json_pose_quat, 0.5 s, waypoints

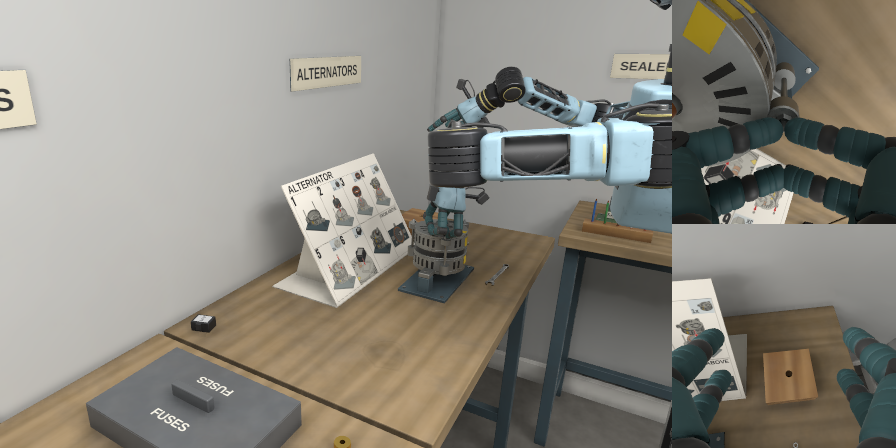R 585 -301 330, 78 -9 -61, -11 -99 0, 87, tips 19 -52 131, 19 52 131, -19 52 131, -19 -52 131. L 457 36 139, 14 11 -98, -64 76 0, 0, tips 19 8 109, 19 -9 108, -19 -5 107, -19 5 107. Base. Camera 83 1064 565, 50 -79 -34, -84 -54 0
{"right": {"position": [0.585, -0.301, 0.330], "rotation": [0.025, 0.897, -0.051, 0.439], "gripper": 0.087, "thumb": [0.019, -0.052, 0.131], "index": [0.019, 0.052, 0.131], "middle": [-0.019, 0.052, 0.131], "ring": [-0.019, -0.052, 0.131]}, "left": {"position": [0.457, 0.036, 0.139], "rotation": [0.084, -0.342, 0.935, 0.029], "gripper": 0.000, "thumb": [0.019, 0.008, 0.109], "index": [0.019, -0.009, 0.108], "middle": [-0.019, -0.005, 0.107], "ring": [-0.019, 0.005, 0.107]}, "base": [0.000, 0.000, 0.000]}

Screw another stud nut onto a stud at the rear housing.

{"right": {"gripper": 0.112, "thumb": [0.019, -0.065, 0.131], "index": [0.019, 0.066, 0.131], "middle": [-0.019, 0.066, 0.131], "ring": [-0.019, -0.066, 0.131]}, "left": {"position": [0.457, 0.036, 0.138], "rotation": [0.085, -0.341, 0.936, 0.030], "thumb": [0.019, -0.002, 0.101], "index": [0.019, 0.006, 0.095], "middle": [-0.019, 0.007, 0.097], "ring": [-0.019, -0.005, 0.097]}}
